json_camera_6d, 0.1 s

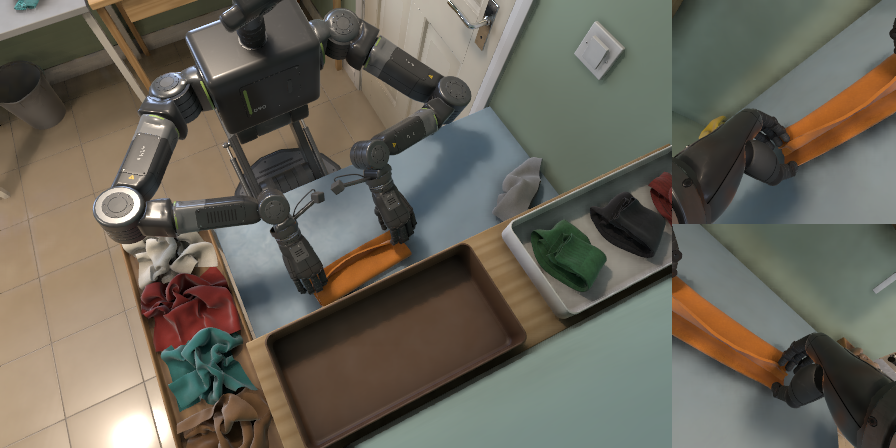R -52 128 1035, 11 52 85, 50 70 -50, 28, tips 15 28 124, 21 71 125, 4 70 125, -12 70 121, -28 72 110. L 138 23 1074, 11 52 85, -50 -71 50, 32, tips 15 -23 125, 21 -71 125, 4 -71 125, -12 -71 122, -28 -73 109. Base. Camera 1043, -3 -40 -92
{"right": {"position": [-0.052, 0.128, 1.035], "rotation": [0.856, -0.484, 0.183, 0.505, 0.704, -0.500], "gripper": 0.028, "thumb": [0.015, 0.028, 0.124], "index": [0.021, 0.071, 0.125], "middle": [0.004, 0.070, 0.125], "ring": [-0.012, 0.070, 0.121], "little": [-0.028, 0.072, 0.110]}, "left": {"position": [0.138, 0.023, 1.074], "rotation": [-0.858, 0.479, -0.184, -0.501, -0.706, 0.500], "gripper": 0.032, "thumb": [0.015, -0.023, 0.125], "index": [0.021, -0.071, 0.125], "middle": [0.004, -0.071, 0.125], "ring": [-0.012, -0.071, 0.122], "little": [-0.028, -0.073, 0.109]}, "base": [0.000, 0.000, 0.000]}

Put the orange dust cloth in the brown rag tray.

{"right": {"position": [-0.056, 0.120, 1.031], "rotation": [0.856, -0.483, 0.184, 0.509, 0.724, -0.466], "gripper": 0.032, "thumb": [0.015, 0.023, 0.125], "index": [0.021, 0.070, 0.126], "middle": [0.004, 0.070, 0.126], "ring": [-0.012, 0.070, 0.121], "little": [-0.028, 0.073, 0.110]}, "left": {"position": [0.134, 0.015, 1.071], "rotation": [-0.858, 0.480, -0.182, -0.504, -0.721, 0.476], "gripper": 0.033, "thumb": [0.015, -0.023, 0.124], "index": [0.021, -0.070, 0.125], "middle": [0.004, -0.071, 0.125], "ring": [-0.013, -0.071, 0.122], "little": [-0.028, -0.073, 0.109]}, "base": [0.000, 0.000, 0.000]}
